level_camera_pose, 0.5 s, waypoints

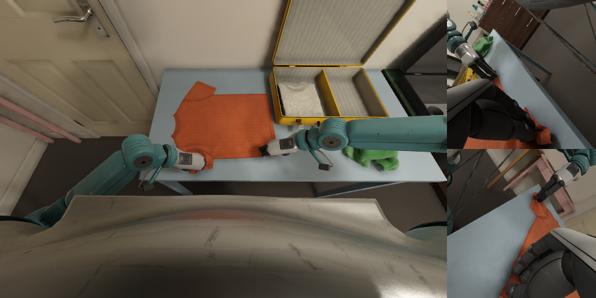R 181 537 221, -3 98 21, -100 -2 -3, 12, tips 15 34 123, 21 62 124, 4 60 125. L -97 525 166, 0 98 20, -100 0 -3, 0, tips 16 -45 125, 23 -54 127, 7 -45 124. Base. Head 1 66. Camera 553, 0 91 41, 100 0 0
R545634305497598521400498497012t500500500i500500500m500500500 L476631291500598520400500497000t500500500i500500500m500500500 B500500500 E500500

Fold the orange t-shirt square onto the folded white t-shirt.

R544635305497598521400498497000t503526489i499481494m501489496 Lt504466483i495524488m498507496
